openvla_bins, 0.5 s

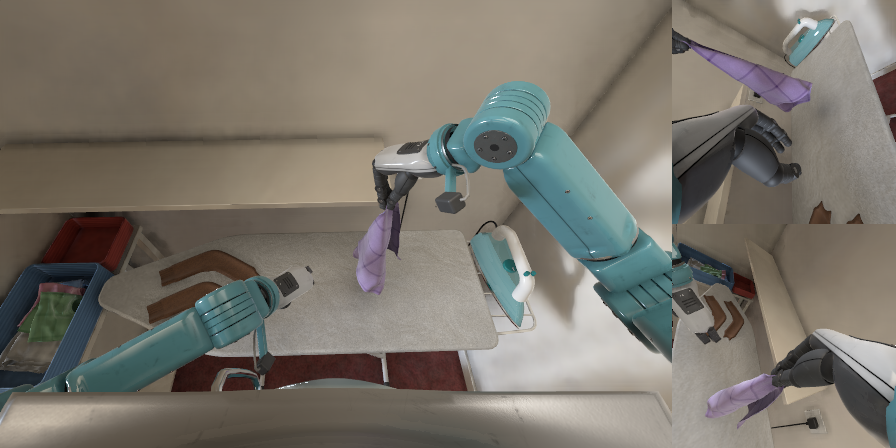R 91 -37 507, 0 58 81, -73 -55 40, 0, tips 16 45 125, 23 52 126, 5 48 126. L -94 138 609, -23 32 92, -77 51 -37, 29, tips 15 -25 124, 21 -68 125, 4 -69 125. Base. Head 0 54. Camera 1700, 0 -58 -81

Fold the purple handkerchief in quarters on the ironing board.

128 128 128 128 128 128 2 128 128 128 128 128 128 128 128 128 128 128 128 128 128 128 75 128 128 128 128 128 128 128 128 128 128 128 128 128 128
